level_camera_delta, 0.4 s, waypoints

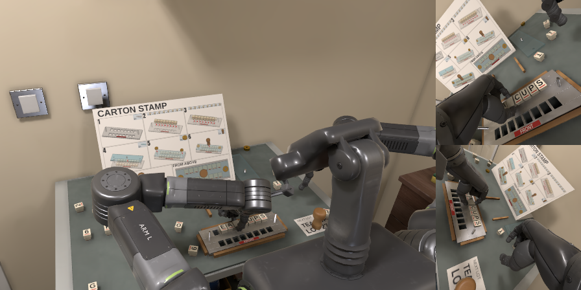R 247 613 803, 0 100 0, -89 0 46, 17, tips 15 24 124, 15 69 125, 6 44 74, -10 40 66, -21 39 60. L 77 685 708, -1 100 4, 38 4 -92, 9, tips 15 -30 124, 15 -64 125, 6 -45 63, -10 -43 56, -22 -42 51. Base. Camera 723, 2 52 85, 100 -4 0

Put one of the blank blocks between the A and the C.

R500500500500500500501t500499500i500500500m500500500r500500500l500500500 L500501500500498501505t500504500i500497500m500501501r500500500l501501501 B500500500
